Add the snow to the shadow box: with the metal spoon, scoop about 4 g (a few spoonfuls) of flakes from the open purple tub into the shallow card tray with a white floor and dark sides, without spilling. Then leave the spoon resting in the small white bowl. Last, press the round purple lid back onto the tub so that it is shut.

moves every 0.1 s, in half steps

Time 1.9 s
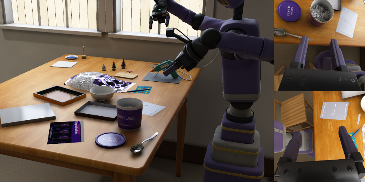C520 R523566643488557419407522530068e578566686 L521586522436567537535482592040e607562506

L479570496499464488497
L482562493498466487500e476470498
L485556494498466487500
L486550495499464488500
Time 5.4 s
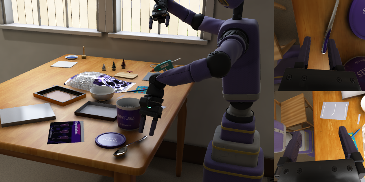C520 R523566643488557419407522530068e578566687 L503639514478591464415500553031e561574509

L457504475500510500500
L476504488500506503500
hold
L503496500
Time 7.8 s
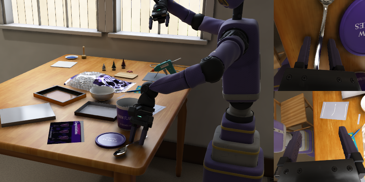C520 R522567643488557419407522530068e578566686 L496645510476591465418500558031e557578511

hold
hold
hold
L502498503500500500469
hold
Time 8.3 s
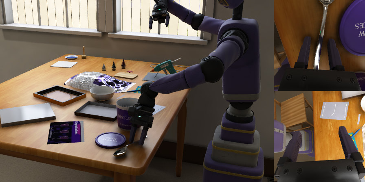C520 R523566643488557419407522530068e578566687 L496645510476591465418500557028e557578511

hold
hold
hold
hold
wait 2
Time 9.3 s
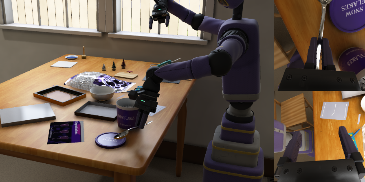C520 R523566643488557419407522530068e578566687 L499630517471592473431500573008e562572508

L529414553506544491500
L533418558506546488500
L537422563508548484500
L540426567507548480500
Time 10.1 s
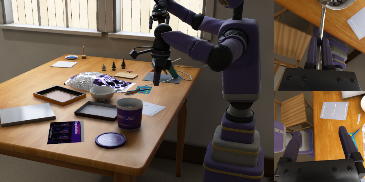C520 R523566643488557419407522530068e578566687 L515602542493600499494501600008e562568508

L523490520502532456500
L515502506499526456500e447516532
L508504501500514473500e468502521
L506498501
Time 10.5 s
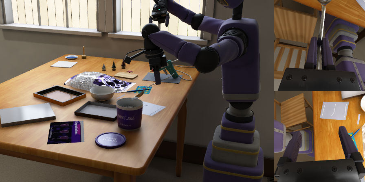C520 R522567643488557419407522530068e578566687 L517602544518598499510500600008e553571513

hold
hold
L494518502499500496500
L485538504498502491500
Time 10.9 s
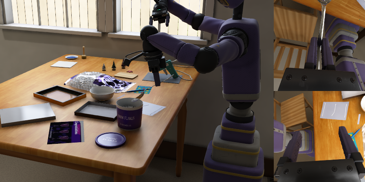C520 R523566643488557419407522530068e578566687 L516605544521598498510500599009e552571514

L484542505497500490500
L485538504498500491500
L487530502
L488522504500500500500
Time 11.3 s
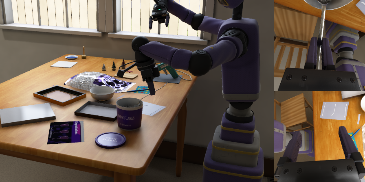C520 R522566643488557419407522530068e578566687 L512613544526596497511500599009e548575517

L490518503
L490516503
L490516503
L490516503500500503500
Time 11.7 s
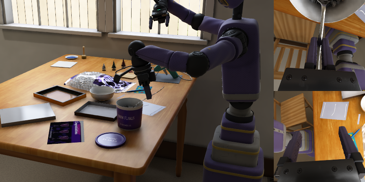C520 R522566643488557419407522530068e578566687 L508617545526597497510500599009e546576519

L490516503
L491514502
L496508501
L501502502501500502513
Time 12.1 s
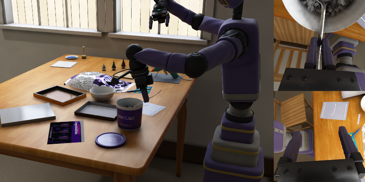C520 R522566643488557419407522530068e578566687 L506620545525597498510500599009e545577521

hold
hold
hold
L503500500500500503500
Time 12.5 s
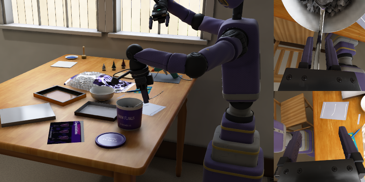C520 R522566643488557419407522530068e578566687 L506620545525597498510500599022e545577520

L506502501501500514500
L510506500502500526500
L513508500503500530500
L512508499504500532500
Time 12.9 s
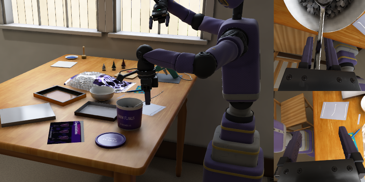C520 R523566643488557419407522530068e578566687 L508622545505600499511500599022e552576515

L512508499504500532500
L510510500504500529500
L508514501503500518500
L504518502500500507500
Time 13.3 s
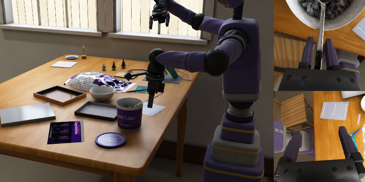C520 R523566643488557419407522530068e578566687 L509624545488599501511500599022e560572509

L501512502
L503502500501500502500
hold
hold
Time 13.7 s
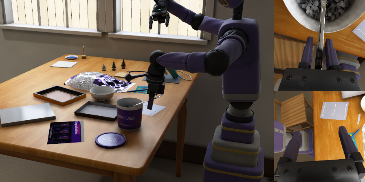C520 R522566643488557419407522530068e578566687 L509626545487599502511500599022e560572509

hold
L503498500500500500479
hold
hold
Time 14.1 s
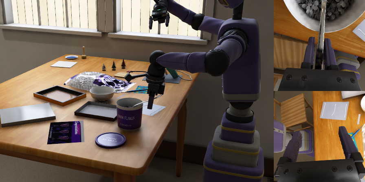C520 R522566643488557419407522530068e578566687 L509626545487599502511499599011e560572509

hold
hold
hold
hold
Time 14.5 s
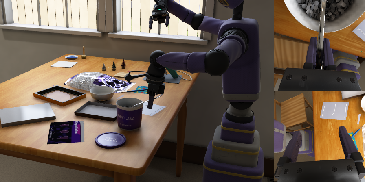C520 R522566643488557419407522530068e578566687 L509626545487599502511500599010e560572509

hold
L501496502497500490500
L500494500496500478500
L498492501497500475500
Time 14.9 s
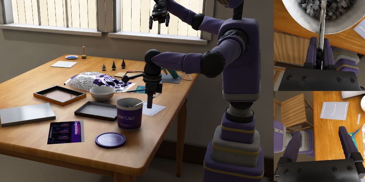C520 R522567643488557419407522530068e578566687 L509625544498600500511500599010e557574511

L500492503498500477500
L501496502499500486500
L501500502
L506500501500500507500
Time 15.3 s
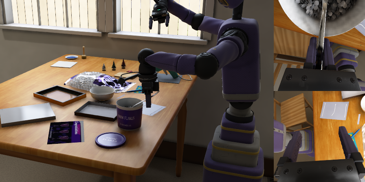C520 R522566643488557419407522530068e578566687 L508625545506600500511500599011e553576514

L508498501502500519500
L508498501502500523500
L508498501502500523500
L507500500503500525500
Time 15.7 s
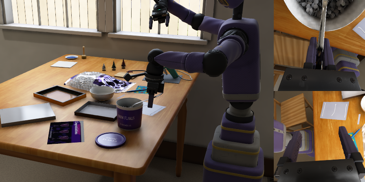C520 R523566643488557419407522530068e578566687 L510625545488599501511500599010e559573510

L509502498504500529500
L509502498502498533500
L507504500503498535500
L506504501503500535500
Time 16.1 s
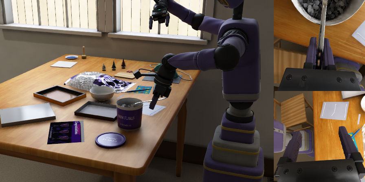C520 R523566643488557419407522530068e578566687 L511626544463593503510500600010e567567506

L503502500503502535500
L503498500505502536500
L503494500505500536500
L500490500503500535500
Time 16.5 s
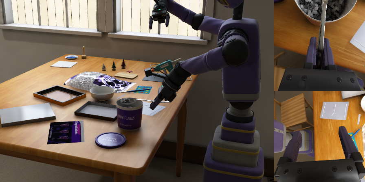C520 R523566643488557419407522530068e578566687 L511626544440579506510500599010e573562504

L498490501502500533500
L500494503501500522500
hold
hold
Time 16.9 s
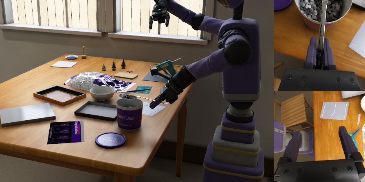C520 R522566643488557419407522530068e578566686 L510625545430571507510500599010e575562504

hold
hold
L503498500501500502500
L501498504501498502500
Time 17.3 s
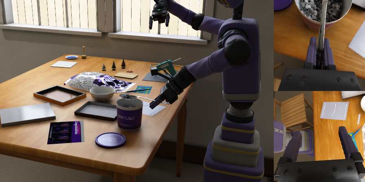C520 R523566643488557419407522530068e578566687 L510625545430571507510500599010e575562504

L494498515500494500500
L484496532500490500500
L472496556498482501500
L462496573500476503500
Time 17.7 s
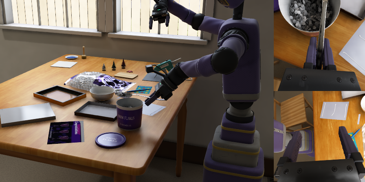C520 R523566643488557419407522530068e578566687 L505625554430571499499500600010e566570506

L457494579501474502500
L457494579501472502500e402566580
L457494579498472501500e408550594
L457496577499474498500
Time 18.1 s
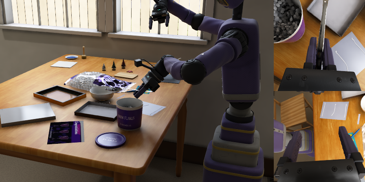C520 R522567643488557419407522530068e578566687 L494624571432571484478500598010e545584522

L460502574500472493500
L469510563500472483500
L487518542500478470500
L498526524501482462500
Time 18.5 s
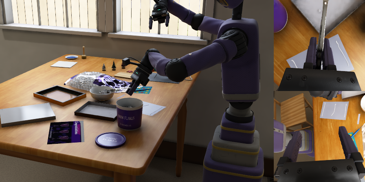C520 R523567644488557419407522530068e578566687 L489628583450582472460507592010e534588543

L501528514500484460500
L502522506497492460500
L505508494492506459500
L508494481485520459500
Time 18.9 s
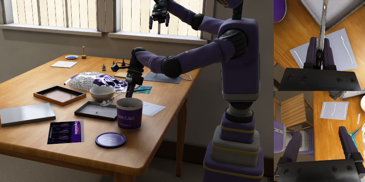C520 R523567644488557419407522530068e578566687 L489632584476592468461521590010e531588552

L509484476481528462500
L505480474480532463500
L502478476479534461500e489470538
L499478476477534462500e489464543
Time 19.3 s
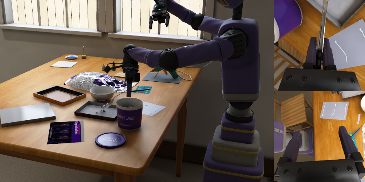C520 R523566644488557419407522530068e578566687 L489628578498589455498545589010e529583557

L497478475476536468500e491470542
L496478478474538475500e496482538
L498480477472542479500e495484531
L498484477470544480500e498482524
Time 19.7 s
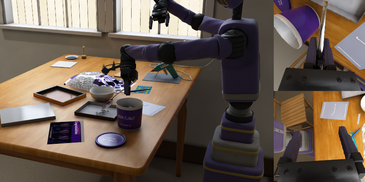C520 R523566644488557419407522530068e578566687 L487624573498578438534559573010e528577563

L494484479470542483500e500486523
L493482480470542483500e500490517
L491482484470542483500
L489482486470542483500
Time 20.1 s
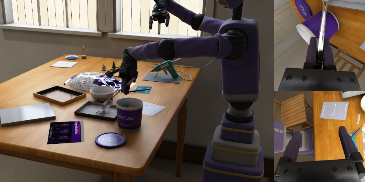C520 R523567644488557419407522530068e578567687 L485621570487565425560566546010e528574565

L486480488471544481500e500486513
L487484490476536485500
L496490495488518494500
L509484496504498502500
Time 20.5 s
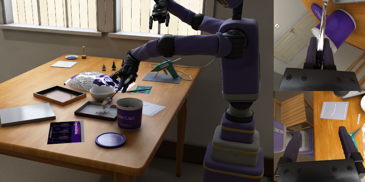C520 R523567644488557419407522530068e578566687 L482618568474554420574564519010e528571565

L526460488523480510500e500462470
L540438483536468515500e506432451
L544430482543464518500e513426448
L547434483545462517500e519442441
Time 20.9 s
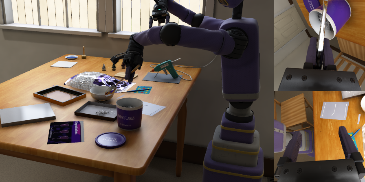C520 R523566644488557418407522530068e578566687 L490605565482572433559562552010e529558554

L549446479544462512500e525456437
L553462471545462507500e532470426
L559480459548462501500
L562496449548462497500
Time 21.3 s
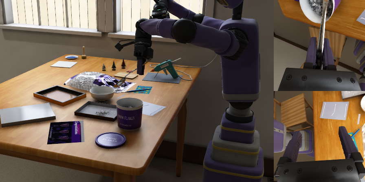C520 R523566644488557418407522530068e578566687 L502598558494591459537540584010e537551535

L564508445548464494500
L563512443548464494500
L563510443547466493500
L554508455540472493500
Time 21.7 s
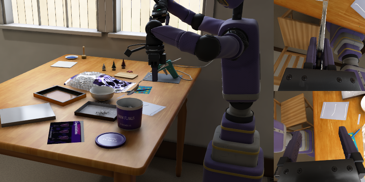C520 R523566643488557419407522530068e578566687 L515601546505600494515505599010e553561514

L530504477522484496500
hold
L501498502
hold
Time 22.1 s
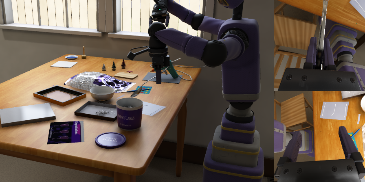C520 R522567644488557419407522530068e578566687 L517601544506600500510500599010e558565510

L502506499499500498500
L497528500498500491500
L492546503499500486500
L488548504499500486500
